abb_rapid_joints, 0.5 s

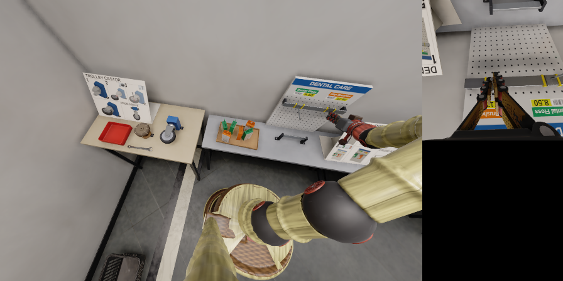R joints 44 19 16 109 -78 -36 45, 623 -353 296, 81 2 -59, -2 100 0, 3. Torso joints 270. Base. Camera 35 200 940, 42 9 -90, 21 -98 0
MoveAbsJ [44.2,18.8,16.2,109.1,-78.4,-35.8,45.1], vmax, fine, tool0;
g_MoveTo 3.3;
Set_torso [270.3];
Set_base [0.0,0.0,0.0];

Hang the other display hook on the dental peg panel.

MoveAbsJ [44.1,19.6,17.3,108.6,-76.3,-36.1,42.7], vmax, fine, tool0;
g_MoveTo 0.0;
Set_base [-0.1,0.1,0.0];
